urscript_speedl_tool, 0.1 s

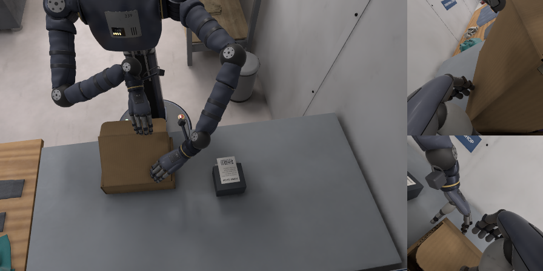R -192 965 589, 3 95 -31, 29 -30 -91, 57, tips 15 11 124, 21 83 125, 4 83 125, -13 83 121, -27 86 109. L -125 1088 464, -21 98 -2, 85 19 49, 95, tips 15 7 125, 21 -104 124, 4 -101 125, -13 -102 122, -28 -101 104. Base. Camera 1196, 2 87 49, 100 -3 0

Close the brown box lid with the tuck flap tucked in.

speedl(in_tool([0.002, -0.003, 0.010, 0.00, 0.00, 0.00]), a=5) # right
rq_move(103) # right
set_thumb([0.000, 0.000, 0.000]) # right
set_index([0.000, 0.000, 0.000]) # right
set_middle([0.000, 0.000, 0.000]) # right
set_ring([0.000, 0.000, 0.000]) # right
set_little([0.000, 0.000, 0.000]) # right
speedl(in_tool([0.000, 0.000, 0.000, 0.00, 0.00, 0.00]), a=5) # left
rq_move(9) # left
set_thumb([0.000, 0.000, 0.000]) # left
set_index([-0.001, 0.013, 0.006]) # left
set_middle([0.000, 0.000, 0.000]) # left
set_ring([0.000, 0.000, 0.000]) # left
set_little([0.000, 0.000, 0.000]) # left
set_base([0.000, 0.000, 0.00])
